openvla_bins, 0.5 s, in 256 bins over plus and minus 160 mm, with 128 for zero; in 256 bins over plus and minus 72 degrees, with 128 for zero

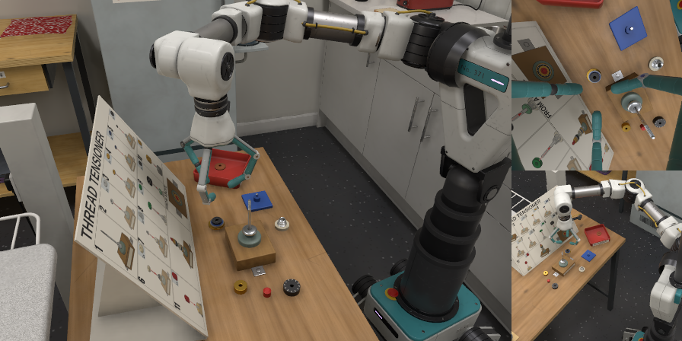R -80 56 875, 0 81 58, 74 39 -54, 46, tips 0 -29 167, 26 15 168, -25 15 168. Camera 640, 1 -81 -58

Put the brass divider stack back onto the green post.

126 170 159 128 128 128 67 128 128 128 128 128 128 128 128 128
